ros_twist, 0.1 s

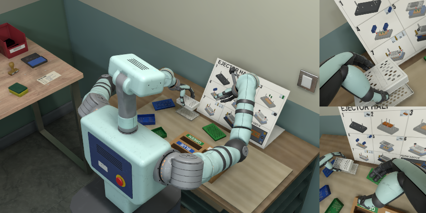R 554 18 264, -43 72 -55, 78 0 -62, 46, tips 13 10 104, 18 69 105, 4 68 105. L 610 248 94, 1 -31 -95, -100 -1 0, 57, tips 13 -6 105, 18 -76 105, 3 -76 105. Base. Camera -638 -813 1353, 55 56 -62, 70 -71 -2

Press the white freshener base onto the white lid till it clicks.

right_twist: {linear: {x: 0.000, y: 0.000, z: 0.000}, angular: {x: 0.00, y: 0.00, z: 0.00}}
right_gripper: {position: 0.046}
right_thumb: {thumb_x: 0.000, thumb_y: 0.000, thumb_z: 0.000}
right_index: {index_x: 0.000, index_y: 0.000, index_z: 0.000}
right_middle: {middle_x: 0.000, middle_y: 0.000, middle_z: 0.000}
left_twist: {linear: {x: 0.001, y: -0.001, z: -0.071}, angular: {x: 0.00, y: 0.00, z: 0.00}}
left_gripper: {position: 0.041}
left_thumb: {thumb_x: 0.020, thumb_y: -0.120, thumb_z: -0.050}
left_index: {index_x: 0.000, index_y: 0.090, index_z: -0.020}
left_middle: {middle_x: 0.010, middle_y: 0.040, middle_z: -0.010}
cmd_vel: {linear: {x: 0.000, y: 0.000}, angular: {z: 0.00}}
